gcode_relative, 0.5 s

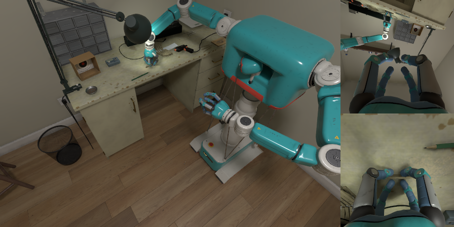R 361 -617 765, -1 -1 -100, 70 -71 -1, 24, tips 0 -19 122, 18 0 121, 0 18 121, -17 0 121. L 416 -21 936, 12 -99 -5, 49 10 -87, 28, tips 0 21 123, 20 0 123, 0 -21 123, -21 0 123. Camera 881 372 1540, -37 -52 -77, -82 57 1

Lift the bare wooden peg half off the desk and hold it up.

T1 G91 G1 X0.3 Y-0.6 Z-3.5 A0.0 B0.0 C0.0 S30.5
T1 M100 (thumb) 0.0 -3.1 1.1
T1 M100 (index) 6.4 0.0 3.5
T1 M100 (middle) 0.0 5.6 2.5
T1 M100 (ring) -5.6 0.0 2.6
T2 G91 G1 X0.0 Y0.0 Z0.0 A0.0 B0.0 C0.0 S28.3
